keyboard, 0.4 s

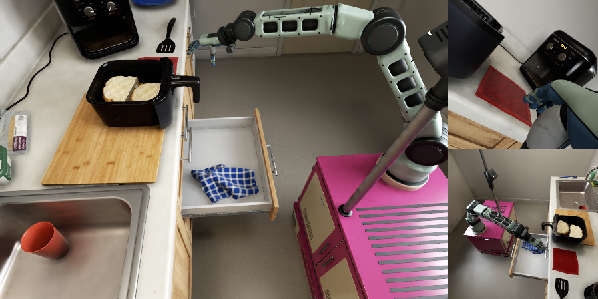R -93 554 899, -35 93 9, -91 -36 22, 81, tips 13 -10 103, 18 89 104, 3 89 106, -11 90 102, -23 86 87. Camera 1543, 0 78 62, 100 1 0

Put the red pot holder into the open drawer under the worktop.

> a13 r15 w10 j1
